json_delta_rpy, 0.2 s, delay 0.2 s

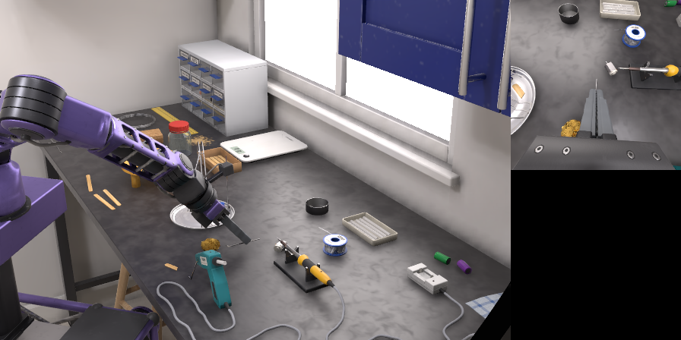R 524 171 33, 46 42 -78, 67 -74 0, 1. Camera 963 -1132 792, -27 88 -40, 96 29 -2

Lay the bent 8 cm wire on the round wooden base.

{"arm": {"position": {"x": -25.4, "y": 13.0, "z": 37.6}, "rotation": {"roll": 0.0, "pitch": -0.1, "yaw": -1.0}, "grip": 0.00}}
